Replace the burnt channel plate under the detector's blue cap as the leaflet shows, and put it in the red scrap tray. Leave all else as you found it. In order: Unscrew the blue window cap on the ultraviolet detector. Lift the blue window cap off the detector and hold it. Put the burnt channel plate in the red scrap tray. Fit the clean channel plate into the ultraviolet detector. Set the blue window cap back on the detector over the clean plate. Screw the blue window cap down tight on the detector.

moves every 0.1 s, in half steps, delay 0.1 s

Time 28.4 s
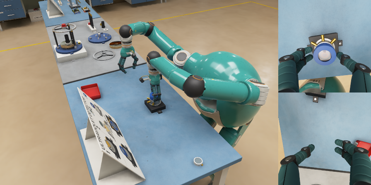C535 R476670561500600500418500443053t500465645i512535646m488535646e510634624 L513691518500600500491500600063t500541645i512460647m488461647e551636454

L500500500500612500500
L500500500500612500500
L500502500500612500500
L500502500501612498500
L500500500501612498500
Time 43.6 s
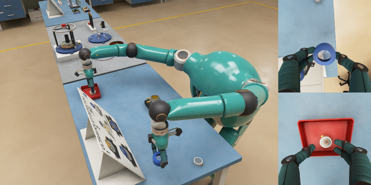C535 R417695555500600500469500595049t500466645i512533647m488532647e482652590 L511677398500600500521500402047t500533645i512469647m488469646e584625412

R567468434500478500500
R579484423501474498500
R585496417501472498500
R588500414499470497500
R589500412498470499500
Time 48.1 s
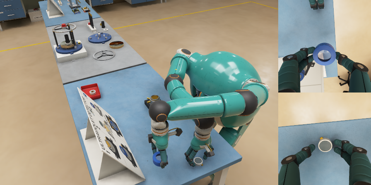C535 R554706416500600500406500465049t500466645i512532647m488532647e535654488 L511677398500600500521500402047t500533645i512469647m488469646e584625412

hold
Rt500505500i500495500m500495500
hold
Rt500505500i500495500m500495500
Rt500505500i500495500m500494500
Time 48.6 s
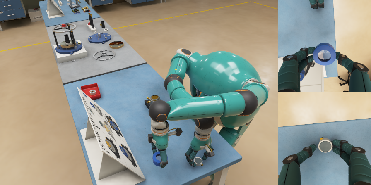C535 R554706416500600500406500465040t500471645i512528647m488528647e535654488 L511677398500600500521500402047t500533645i512469647m488469646e584625412

Rt500505500i500495500m500494500
Rt500505500i500495500m500495500
Rt500505500i500494500m500494500
Rt500503499i500498499m500497499
Rt500507498i500494498m500494498
Rt500513496i500491497m500491497
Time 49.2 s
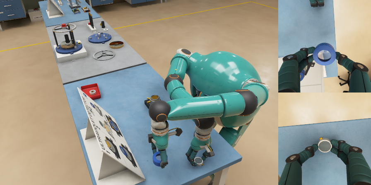C535 R554706416500600500406500465032t500475646i512523647m488523647e535654488 L511677398500600500521500402047t500533645i512469647m488469646e584625412

R500492500t500514495i500490497m500490497
R500478500t500514495i500489497m500489497
R494458513500496500500
R484442535500488500500t500513496
R472440561500480500500
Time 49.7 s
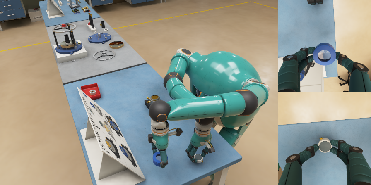C535 R553700418500600500407500463029t500476645i512523647m488522647e534652489 L511677397500600500521500402047t500533645i512469647m488469646e584625412

R463452586500474500500
R458468604501468498500
R453476615501464498500
R451480619503464499500e404482588 Le500500500
R452484621503462499500e414476594
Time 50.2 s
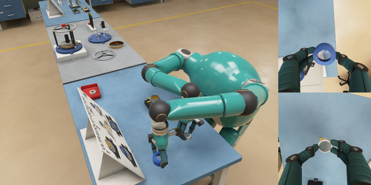C535 R543689443500600499421499439029t500476645i512523647m488522647e508647504 L511677397500600500521500402047t500533645i512469647m488469646e584625412

R453484620503462499500e425486597 Lt500470490i500526490
R453484620503462499500e434498598
R453486620503462499500e444484607
R451480619503462499500e452476617
R453480620503462499500e459488621
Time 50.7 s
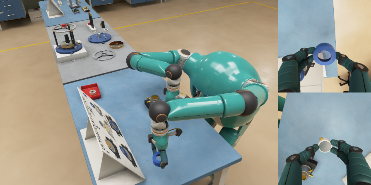C535 R530685475499600499447499415029t500476645i512523647m488522647e488642531 L511677397500600500521500402047t500533645i512469646m488469646e584625412

R453484620503462499500e469500621
R453486615501464498500e478506624
R453486612501464498500e489508627
R457494606503466499500e498508623
R463508593503470499500e508510613
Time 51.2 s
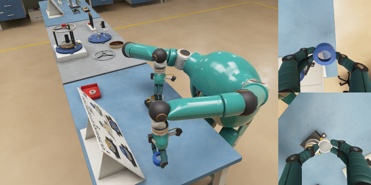C535 R516681509500600499481499402029t500476645i512523647m488522647e480642571 L511677398500600500521500402047t500533645i512469646m488469646e584625412

R472520568503478499500
R486526536503488499500
R494522513
R498512503
hold
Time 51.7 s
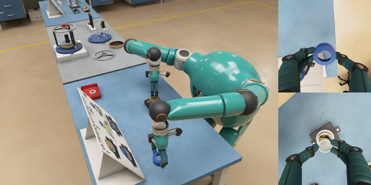C535 R512686518500600500491500400029t500476645i512523647m488522647e481645584 L511677397500600500521500402047t500533645i512469646m488469646e584625412

R500500500500500500500
hold
R500502500 Li500525492
R499510497
R499516497500502500500
R501516498
R500512500
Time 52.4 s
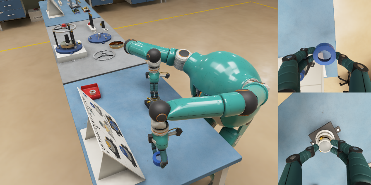C535 R512688518500600500491500400029t500476645i512523647m488522647e481646584 L511677398500600500521500402047t500533645i512469646m488469646e584625412

R500510500
R500508500
hold
hold
hold
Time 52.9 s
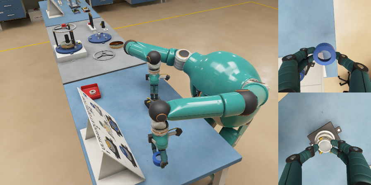C535 R512690518500600500491500400029t500476645i512523647m488522647e481647584 L511677398500600500521500402047t500533645i512469646m488469646e584625412

Rt500507498i500494498m500494498
Rt500501500i500499500m500499500
Rt500499500i500502500m500502500
Rt500498500i500503500m500503500
Rt500497500i500504500m500504500
Rt500492500i500507500m500508500
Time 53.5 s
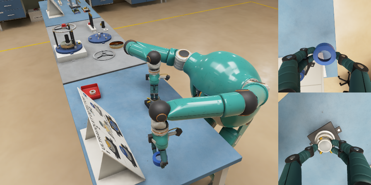C535 R512690518500600500491500400034t500474646i512526647m488525647e481647584 L511677398500600500521500402047t500533645i512469646m488469646e584625412

Ri500507500m500508500
hold
hold
hold
R500494500 L498500513
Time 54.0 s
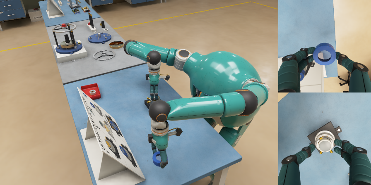C535 R512690518500600500491500400049t500467646i512533647m488533647e481647584 L511677398500600500521500402047t500533645i512469646m488469646e584625412

R500480500 L496502536
R493464507500506500500 L497502555500502500500
R482450524500516500500 L497502567500504500500
R465450546500530500500 L494502582500504500500
R447462566500542500500e541476594 L491502602500504500500
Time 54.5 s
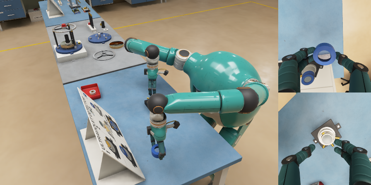C535 R510682521500600500483500402050t500466646i512533647m488533647e482644587 L510678410500600500519500402047t500533645i512469646m488469646e585623413

R435476582500552500500 L491504616500504500500
R429482590500558500500 L492504622501506498500
R426486595502562501500 L492504622
R423488595502562501500 L492506622502504501500
R428490592502560501500 L493506620502506501500
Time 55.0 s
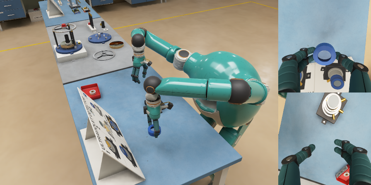C535 R489676547500600500432500427050t500466646i512533647m488533647e501639618 L507679445500600500515500401047t500533645i512469646m488469646e578618422

R436490583502554501500 L492504619500506500500e465484554
R447492566502544501500 L490504620500506500500e461484563
R463496545502530501500 L489504622
R481498526502516501500 L492506622501504498500
L492504619502506501500
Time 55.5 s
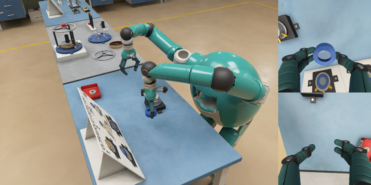C535 R477674563501600500411501455050t500466646i512533647m488533647e511636626 L505681477500600499510499401047t500533645i512469646m488469646e568615438

L492506619502506501500
L492504619500506500500
R498500499 L491504609500504500500
L494504589502504501500
L496504572
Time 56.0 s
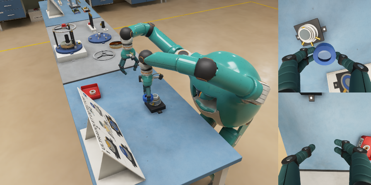C535 R477674563500600500411500455050t500466646i512533647m488533647e511636626 L503682505500600499506499400047t500533645i512469646m488469646e560616455

L495502562502502501500
L496500546500502500500
L498500521
hold
hold
